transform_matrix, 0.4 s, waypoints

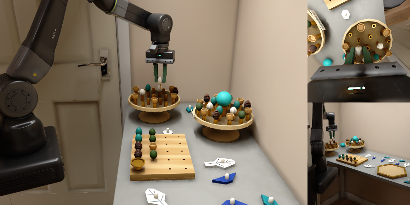R 605 108 196, 0 0 -100, -81 59 0, 23. Base. Camera 149 -915 559, 35 85 -39, 92 -39 -1
matrix: -0.589 -0.808 -0.002 0.605 -0.808 0.589 0.002 0.108 -0.001 0.002 -1.000 0.196; gripper: 0.023
base: 0.000 0.000 0.000

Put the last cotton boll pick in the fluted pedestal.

matrix: -0.589 -0.808 -0.002 0.605 -0.808 0.589 0.003 0.109 -0.002 0.003 -1.000 0.153; gripper: 0.019
